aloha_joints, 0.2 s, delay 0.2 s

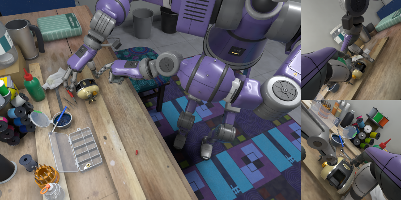R joints -42 63 72 124 52 -53 44, 381 -513 40, 7 -5 -100, 90 -44 9, 96, tips 15 -12 123, 24 103 125, 7 106 126, -10 40 66. L joints 111 -15 -88 84 49 -37 26, 381 -379 81, 10 -39 -91, -10 91 -40, 0, tips 33 -78 94, 29 -110 121, 6 -40 64, -10 -38 59. Torso joints 264. Camera 821 -125 579, -63 -18 -75, -34 94 6
[1.939, -0.264, -1.540, 1.462, 0.852, -0.651, 0.461, 0.00, 0.033, -0.078, 0.094, 0.029, -0.110, 0.121, 0.006, -0.040, 0.064, -0.010, -0.038, 0.059, -0.742, 1.092, 1.251, 2.170, 0.913, -0.931, 0.775, 1.00, 0.015, -0.012, 0.123, 0.024, 0.103, 0.125, 0.007, 0.106, 0.126, -0.010, 0.040, 0.066, 0.264]

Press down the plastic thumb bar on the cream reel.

[1.942, -0.254, -1.536, 1.476, 0.854, -0.656, 0.463, 0.00, 0.033, -0.078, 0.095, 0.029, -0.109, 0.122, 0.006, -0.040, 0.065, -0.010, -0.038, 0.059, -0.738, 1.095, 1.268, 2.170, 0.930, -0.947, 0.765, 1.00, 0.015, -0.013, 0.123, 0.024, 0.106, 0.125, 0.007, 0.106, 0.126, -0.010, 0.040, 0.065, 0.264]
